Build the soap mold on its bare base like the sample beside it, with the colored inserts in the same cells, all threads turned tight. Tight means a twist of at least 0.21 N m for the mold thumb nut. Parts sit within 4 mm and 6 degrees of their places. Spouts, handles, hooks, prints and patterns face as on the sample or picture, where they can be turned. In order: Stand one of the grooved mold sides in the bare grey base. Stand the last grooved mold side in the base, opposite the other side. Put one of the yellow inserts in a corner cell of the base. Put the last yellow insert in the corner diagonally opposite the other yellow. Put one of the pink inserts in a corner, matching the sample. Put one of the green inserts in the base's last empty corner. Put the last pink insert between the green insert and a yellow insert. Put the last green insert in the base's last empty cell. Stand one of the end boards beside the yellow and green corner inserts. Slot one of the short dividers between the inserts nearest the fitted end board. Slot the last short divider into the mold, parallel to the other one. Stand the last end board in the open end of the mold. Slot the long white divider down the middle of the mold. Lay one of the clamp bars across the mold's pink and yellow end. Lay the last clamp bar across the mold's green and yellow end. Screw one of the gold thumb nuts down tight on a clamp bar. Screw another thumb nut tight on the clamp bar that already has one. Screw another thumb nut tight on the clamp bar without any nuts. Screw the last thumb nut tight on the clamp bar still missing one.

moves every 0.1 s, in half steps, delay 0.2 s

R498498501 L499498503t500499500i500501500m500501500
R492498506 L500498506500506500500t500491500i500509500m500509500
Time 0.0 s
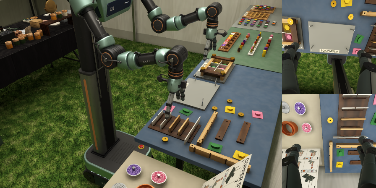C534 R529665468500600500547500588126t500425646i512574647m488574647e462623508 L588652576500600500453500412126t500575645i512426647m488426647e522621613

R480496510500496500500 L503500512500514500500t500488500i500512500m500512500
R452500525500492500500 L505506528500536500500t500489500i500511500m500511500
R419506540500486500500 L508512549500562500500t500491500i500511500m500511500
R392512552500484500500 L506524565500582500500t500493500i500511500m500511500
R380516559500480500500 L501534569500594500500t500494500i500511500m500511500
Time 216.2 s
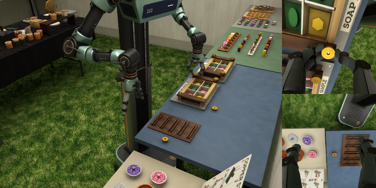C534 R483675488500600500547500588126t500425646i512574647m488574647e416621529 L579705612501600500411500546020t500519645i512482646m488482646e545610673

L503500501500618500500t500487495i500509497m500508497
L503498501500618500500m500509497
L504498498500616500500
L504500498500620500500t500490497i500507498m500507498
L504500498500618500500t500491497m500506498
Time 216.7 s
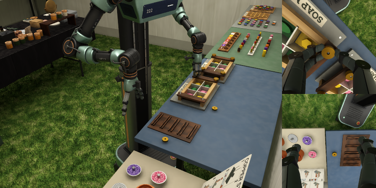C534 R483675488500600500547500588126t500425646i512574647m488574647e416621529 L580705612500600500507500600020t500519645i512482646m488482646e546609674

L504498498500616500500t500490496i500508497
L503500497500618500500t500489496m500507498
L503500497500618500500
L501498497500616500500i500509497m500508497
L501498497500618500500t500489496
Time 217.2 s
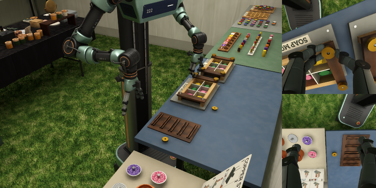C534 R483675488500600500547500588126t500425646i512574647m488574647e416621529 L580705612500600500585500552020t500519645i512482646m488482646e547609674

L500500496500618500500
L500500496500616500500t500494498i500505499m500504499
L498498496500616500500t500501500i500501500m500500501
L499498498500594500500t500502500i500499500m500498500
L499500498500554500500t500503500i500497500m500497500
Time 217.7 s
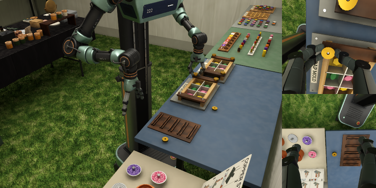C534 R483675488500600500547500588126t500425646i512574647m488574647e416621529 L580705612500600500587501451020t500519645i512481647m488482646e547610673

Lt500504500i500497500m500496500
Lt500503500m500497500
Li500498500
Lm500498500
Lt500501500
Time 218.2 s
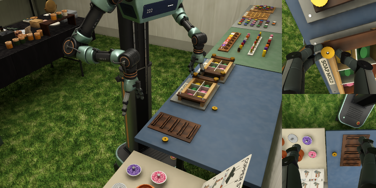C534 R483675488500600500547500588126t500425646i512574647m488574647e416621529 L580705611500600501566501425029t500524645i512477647m488477647e546610673

L501500502
hold
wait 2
L500500500500454500500
L501500502500406500500
L501498502500386500500
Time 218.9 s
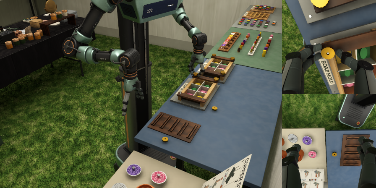C534 R483675488500600500547500588126t500425646i512574647m488574647e416621529 L580705611500600501568501427031t500524645i512477647m488476647e546610673

L501498502500382500500
L501498502499384498500
L499500503500382500500
L499500503500384500500
L499500503500384500500
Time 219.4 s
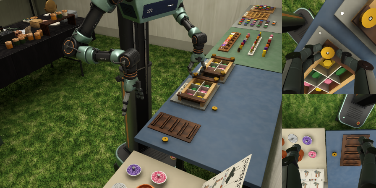C534 R483675488500600500547500588126t500425646i512574647m488574647e416621529 L580705612500600500598500521031t500524645i512477647m488476647e547610674

L498498501500382500500
L498498501500384500500i500499500
L498498501500384500500
L498500501500382500500
L498500501500382500500
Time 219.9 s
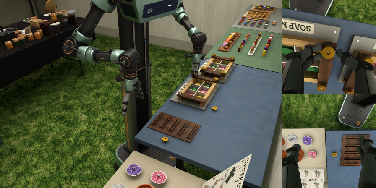C534 R483675488500600500547500588126t500425646i512574647m488574647e416621529 L580705612500600500530500595031t500524645i512476647m488476647e546609674

L500500500500382500500
L499498498500384500500
L499498498500384500500
L499498498500386500500
L500500500500384500500
